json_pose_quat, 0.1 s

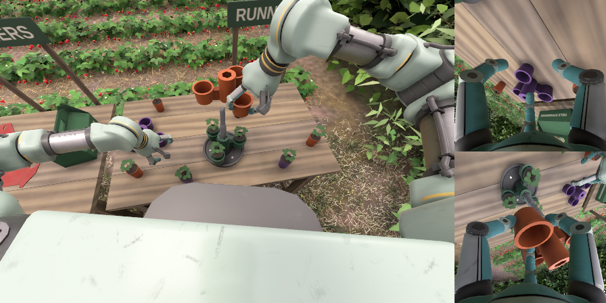R 466 -13 352, 18 34 -93, 43 82 38, 55, tips 0 -34 146, 32 18 146, -31 18 146. L 426 308 130, 39 2 -92, -92 -5 -39, 81, tips 0 49 147, 42 -24 147, -42 -24 147. Base. Camera 92 6 714, 49 3 -87, 7 -100 0
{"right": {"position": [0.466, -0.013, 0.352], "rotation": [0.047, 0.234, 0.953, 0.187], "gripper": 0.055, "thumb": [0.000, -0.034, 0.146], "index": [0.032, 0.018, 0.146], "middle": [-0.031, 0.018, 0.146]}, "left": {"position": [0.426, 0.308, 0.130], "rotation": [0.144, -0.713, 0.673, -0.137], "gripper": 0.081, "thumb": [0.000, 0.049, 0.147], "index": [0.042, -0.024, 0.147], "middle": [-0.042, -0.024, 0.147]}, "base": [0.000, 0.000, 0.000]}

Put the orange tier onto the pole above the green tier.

{"right": {"position": [0.452, 0.000, 0.334], "rotation": [0.039, 0.195, 0.961, 0.193], "gripper": 0.040, "thumb": [0.000, -0.020, 0.141], "index": [0.011, 0.007, 0.139], "middle": [-0.010, 0.008, 0.138]}}
